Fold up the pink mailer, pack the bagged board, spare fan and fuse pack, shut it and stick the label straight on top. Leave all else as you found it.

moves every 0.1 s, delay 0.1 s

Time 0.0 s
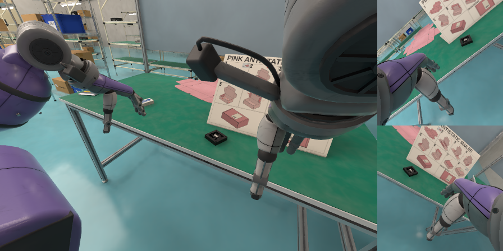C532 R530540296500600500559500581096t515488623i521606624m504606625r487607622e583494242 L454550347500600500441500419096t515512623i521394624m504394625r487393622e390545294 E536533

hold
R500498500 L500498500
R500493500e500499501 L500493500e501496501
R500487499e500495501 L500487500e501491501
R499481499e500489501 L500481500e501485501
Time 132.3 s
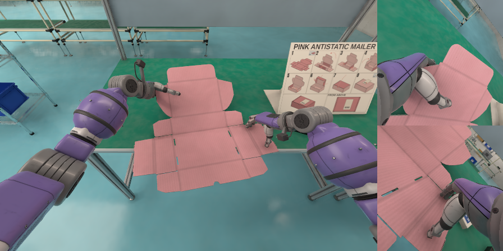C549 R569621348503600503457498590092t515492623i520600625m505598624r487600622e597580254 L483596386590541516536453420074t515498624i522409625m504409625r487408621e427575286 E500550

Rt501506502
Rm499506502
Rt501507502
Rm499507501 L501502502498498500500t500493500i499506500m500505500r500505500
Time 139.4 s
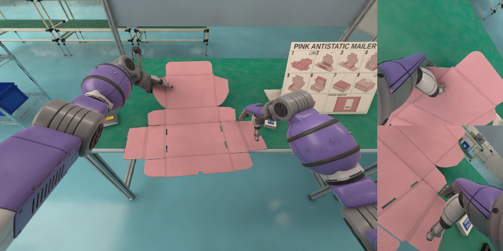C549 R559614353506600496480505598096t514488623i521605624m504607626r487607622e588582263 L477599399590541516542428445002t516465624i522448625m504448625r487447621e441554302 E500550

R497513507499507498500 Lt500508500i500490500m500488500r500489500
R499513503 Lt500513501i500484501m500483500r500489500
R500512500 Lt500517501i500481501m500480500r500486500
R500508500 Lt500519500i500481500m500481500r500485500
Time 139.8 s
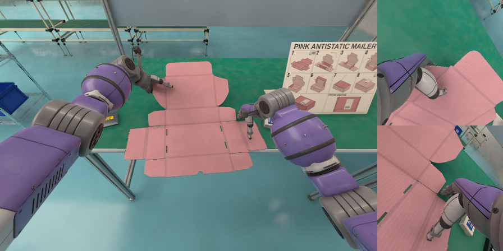C549 R558619357508599492493509599096t514488623i521606624m504607626r487607622e582583268 L477599399590541516542428445020t516473624i522438625m504437625r487438621e441554302 E500550

R498505497 Lt500519500i499481500m500482500r500480501
R496504493 Li499486500m500486500r500484501
R496504488499502500500 Lt500506500r500488500
R497504485499504500500m502498500 Li500497500
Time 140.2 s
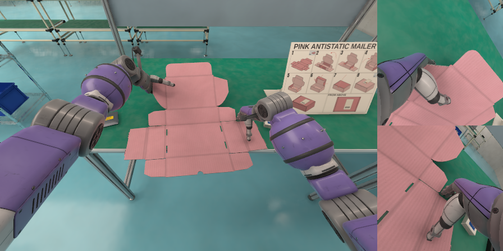C549 R557620356508599494493507600096t514488623i521606624m503609625r487607622e582584266 L476599399590541516542428445066t515495625i521414626m504414626r487416622e441554302 E500550

R499503483498504500500m502496501
R500503484498504501500m501494501
R501503485498504501500i501500500m501494501
R501503487498504500500m500494501
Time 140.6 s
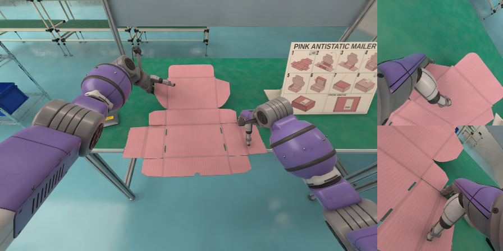C549 R556620350507600493499507600096t515487623i521606624m504610624r487607622e583586262 L477599399590541516542428445070t515496625i521411626m504411625r487411622e441554302 E500550

R501503491498503500500m500494501
Rm500494502
hold
Rm500494502
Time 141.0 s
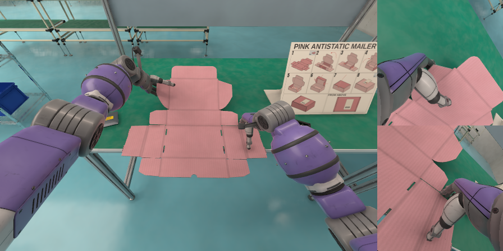C549 R556620347506600493503506600096t515487623i521605624m505607625r487607622e583587259 L477599399590541516542428445070t515496625i521411626m504411625r487411622e441554302 E500550

hold
Rm499494501
hold
hold
hold
hold
Rm500495502
hold
hold
hold
Rm499495501
hold
hold
hold
Rm500496501
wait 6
Rm500496500
hold
hold
Rm499497501
hold
Ri499502499
hold
hold
hold
Ri500503499
Ri501504498
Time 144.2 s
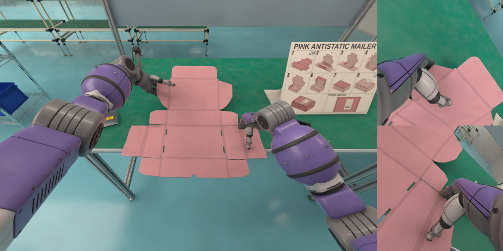C549 R556620347506600493503507600096t515488623i520604625m504606625r487607622e583587259 L477599399590541516542428445070t515496625i521411626m504411625r487411622e441554302 E500550

hold
Ri500501499
R501502499t500508502i500497501m500495501r500497500
R502495500498498500500t500510502i500492501m500490501r500491500
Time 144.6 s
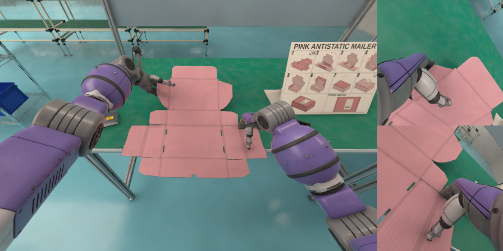C549 R556620347506600493503507600096t515488623i521603625m504606625r487607622e583587259 L477599399590541516542428445070t515496625i521411626m504411625r487411622e441554302 E500550

R504487501499495500500i500501500m500487500r500489500
R509487499502486502500t500505500m500496500r500490500
R514495494504477503500t500503500m500496500r500496500
R518501491505471503500t500501500m501500500
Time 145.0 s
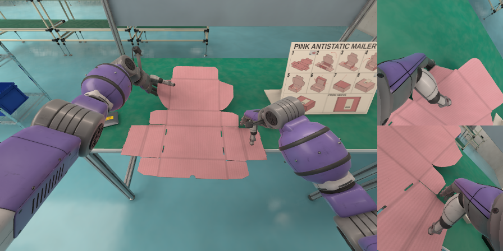C549 R559617347506600495489506599085t515498625i521601626m504596625r487595622e587585259 L477599399590541516542428445070t515496625i521411626m504411625r487411622e441554302 E500550

R518502492505473503500t500510501i500495501m500495500r500499500
R512501495503483502500t500501500i501500500m500498500
R505501498501493501500t500500499i500496500
R500505499t500499500i500497500m500499500
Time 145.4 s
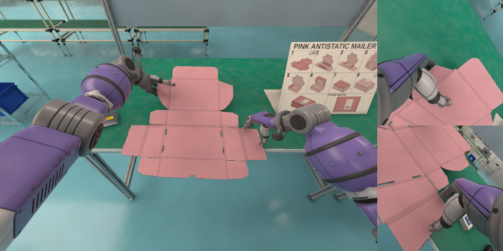C549 R564617344504600502459500591077t515503625i521598627m504592626r487594622e597580253 L476599399590541516542428445070t515496625i521411626m504411625r487411622e441554302 E500550

R500510500t501518500i500495501m500494500 L500501499501501501500
R500513500t500499500i500509498m500501500 L504504493506504502500
R500513500i500506497 L508507485511507502500
R500514499t500493499i500502498m500503499 L510509479514509502500
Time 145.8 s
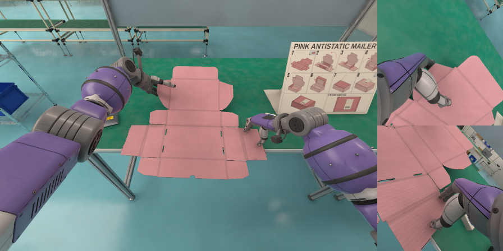C549 R564620345503600502459499591068t515510625i521595627m504591626r487593622e596580252 L478600397590542515542432439070t515496625i521411626m504411625r487411622e440557300 E500550

R501518498t500490499i500496499m500501500 L510506479515509503500e479534474
R501519497t500490499 L507492481514508502500
Rt500490499 L503477482513507501500
Rt500489499 L500469481513506501500
